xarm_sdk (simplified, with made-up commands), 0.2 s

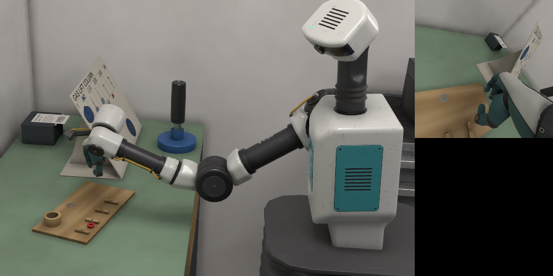R 651 -300 887, -1 -1 -100, 53 -85 0, 19, tips 17 23 107, 17 71 107, 6 43 75, -10 40 66, -22 39 59. Base. Camera 282 1217 1692, 3 -91 -41, -100 -6 5
arm.set_servo_cartesian([651.3, -299.7, 886.8, 179.9, 0.9, 31.7])
arm.set_gripper_position(164)
arm.move_thumb(16.9, 23.4, 106.6)
arm.move_index(17.1, 70.5, 107.3)
arm.move_middle(5.8, 43.4, 74.6)
arm.move_ring(-10.0, 40.0, 66.3)
arm.move_little(-21.6, 38.7, 59.5)
base.move(0.0, 0.0, 0.0)

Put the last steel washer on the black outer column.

arm.set_servo_cartesian([681.4, -264.0, 858.8, 179.8, 0.5, 32.7])
arm.set_gripper_position(167)
arm.move_thumb(17.5, 23.5, 106.0)
arm.move_index(17.1, 70.6, 107.1)
arm.move_middle(5.8, 43.4, 74.7)
arm.move_ring(-10.0, 39.6, 65.7)
arm.move_little(-21.3, 39.1, 59.2)
